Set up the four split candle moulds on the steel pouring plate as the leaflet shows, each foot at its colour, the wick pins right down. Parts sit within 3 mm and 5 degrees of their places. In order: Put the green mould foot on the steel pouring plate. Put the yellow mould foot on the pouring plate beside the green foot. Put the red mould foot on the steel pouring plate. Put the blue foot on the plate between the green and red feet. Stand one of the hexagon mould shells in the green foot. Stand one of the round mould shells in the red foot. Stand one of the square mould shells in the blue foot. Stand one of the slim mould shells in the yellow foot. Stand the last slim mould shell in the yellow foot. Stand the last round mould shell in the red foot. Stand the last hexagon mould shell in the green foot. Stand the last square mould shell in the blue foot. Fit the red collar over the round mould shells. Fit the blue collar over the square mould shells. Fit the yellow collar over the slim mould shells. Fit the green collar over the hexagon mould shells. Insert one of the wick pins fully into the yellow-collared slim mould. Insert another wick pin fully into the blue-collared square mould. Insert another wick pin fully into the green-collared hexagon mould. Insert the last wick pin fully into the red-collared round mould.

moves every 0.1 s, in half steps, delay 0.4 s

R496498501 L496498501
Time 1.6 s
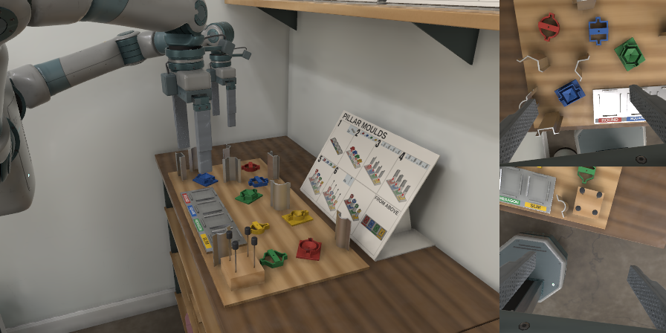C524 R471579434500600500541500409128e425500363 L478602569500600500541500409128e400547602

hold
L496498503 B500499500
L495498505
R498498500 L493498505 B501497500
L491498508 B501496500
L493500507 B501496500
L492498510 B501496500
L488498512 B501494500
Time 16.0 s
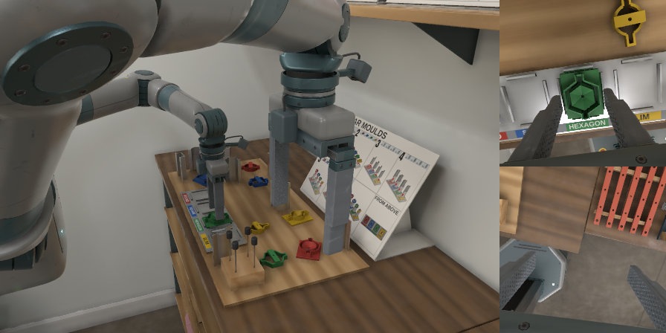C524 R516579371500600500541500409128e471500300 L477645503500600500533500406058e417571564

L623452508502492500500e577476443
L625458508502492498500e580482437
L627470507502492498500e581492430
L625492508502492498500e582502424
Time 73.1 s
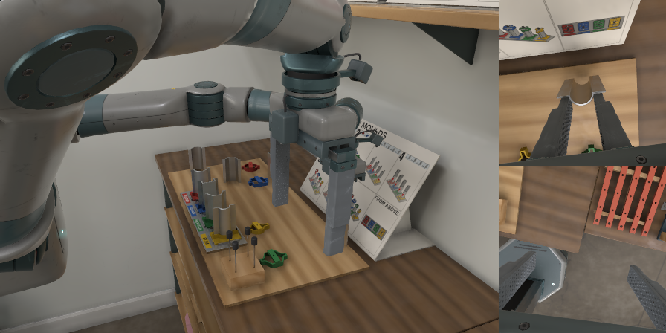C524 R517579371500600500541500409128e471500300 L552634472500600501531500405030e470565500

L381448526499570504500
L381450526501572504500e440474586
L379452526501572504500e437472580
L379454526500574502500
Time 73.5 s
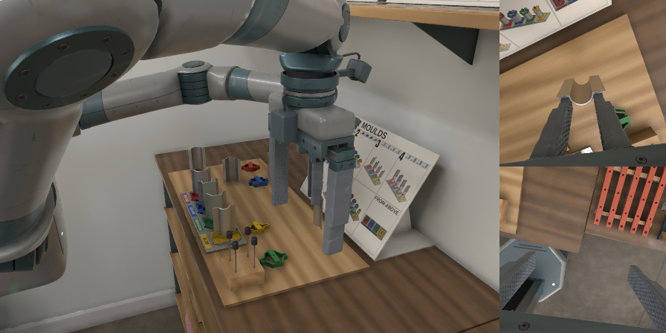C524 R516579371500600500541500409128e471500300 L531623476501600501489501401030e460557521

L377458526498574502500
L377462528498574502500
L377464528501574504500
L381474526501572504500
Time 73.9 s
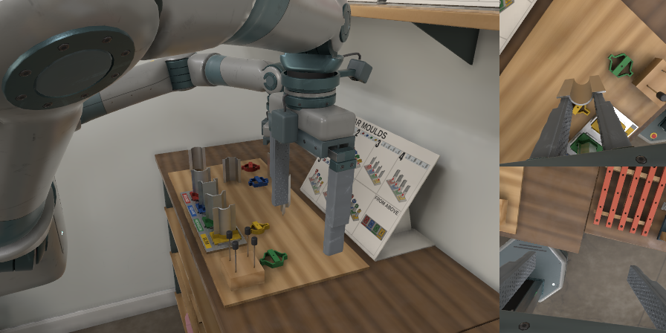C524 R517579371500600500541500409128e471500299 L510614481501600501447501415030e449552537

L387488525501568504500
L410518518498554502500e449516544
L439546513498536502500
L469580506500518502500
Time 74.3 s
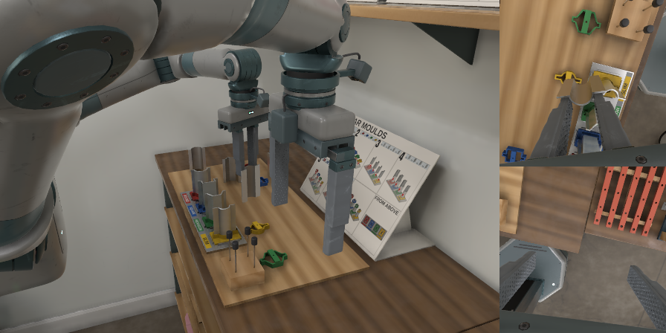C524 R516579371500600500541500409128e471500299 L491609485501600501418501443030e436551549

L489600504
L496600501
L498582500
L496552499
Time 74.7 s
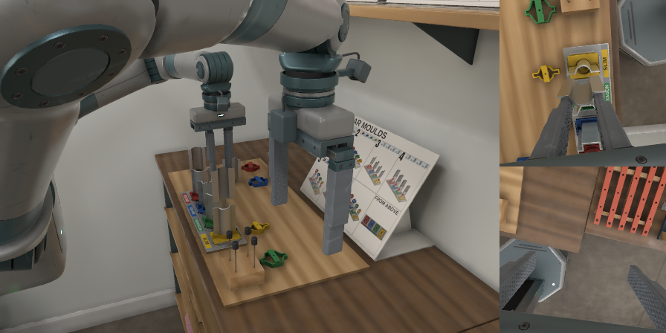C524 R516579371500600500541500409128e471500300 L479618488500600500406500466030e429555556

hold
hold
hold
hold
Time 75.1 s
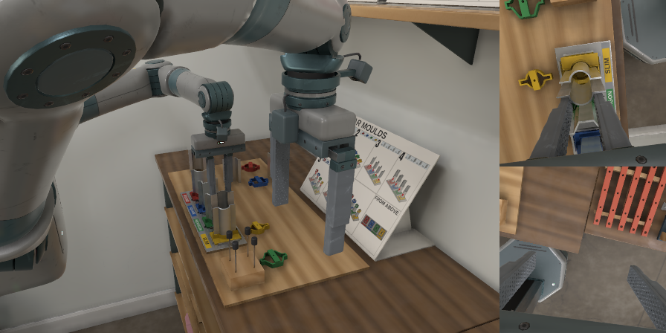C524 R517579371500600500541500409128e471500300 L479632488500600501406500466030e430565556

hold
hold
L498498502
L500498502
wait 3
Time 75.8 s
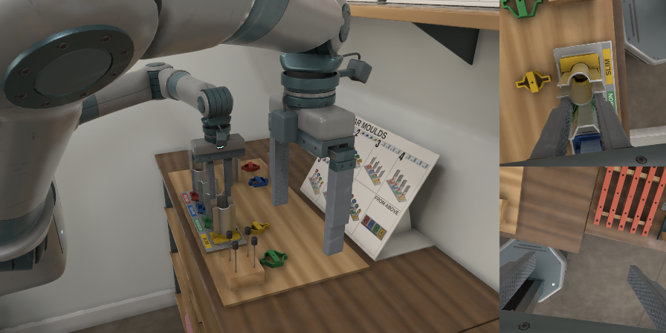C524 R517579371500600500541500409128e471500300 L479633488500600501406500466030e430566556

L499504494
L500512490500502498500
L501518492
L499520494
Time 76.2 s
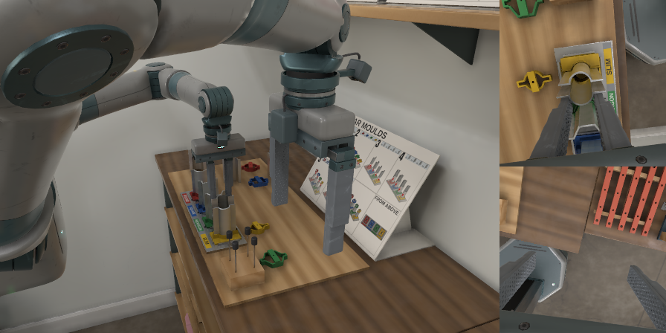C524 R517579371500600500541500409128e471500300 L479633488500600501406500466030e430566556

L498520498
L498520500
L498512500
hold
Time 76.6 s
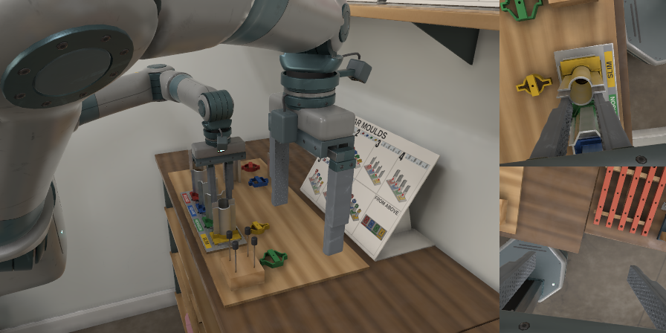C524 R517579371500600500541500409128e471500300 L479635486501600501406501467030e431567556

hold
L498502500500500500527
hold
L498500500
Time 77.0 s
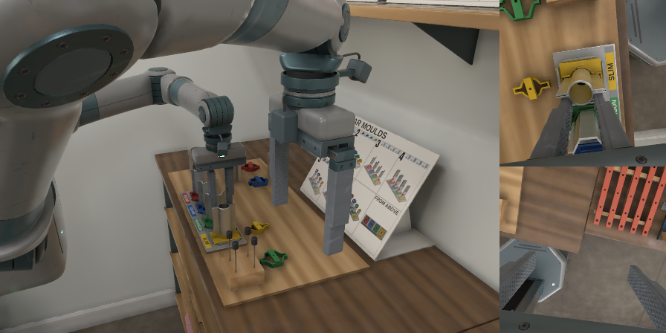C524 R516579371500600500541500409128e471500300 L479638486501600500406501467030e431569556

hold
L498492500
L496470503
L494446511
L488438535e469458520
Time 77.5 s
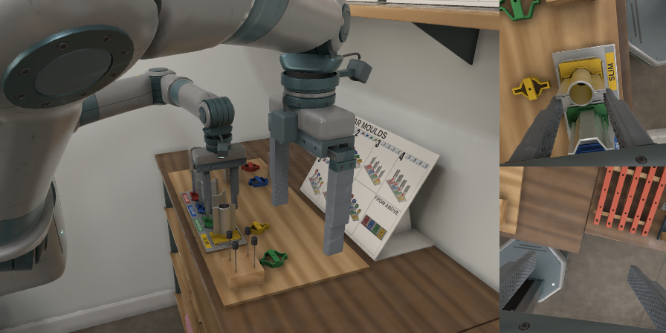C524 R517579371500600500541500409128e471500300 L480638486500600500406500467057e431569556

L481446562e447470534
L474462594500502500500e423482546
L467476612e406494554
L465488622500502500500
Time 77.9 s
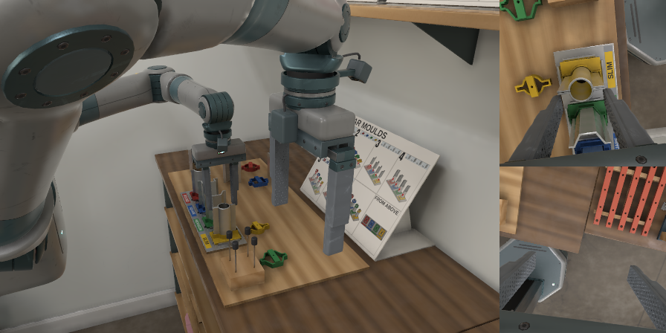C524 R517579371500600500541500409128e471500300 L479631488501600500406501467057e429565557

L464494624500502500500
L466500624
L466502624500502500500
L466502624
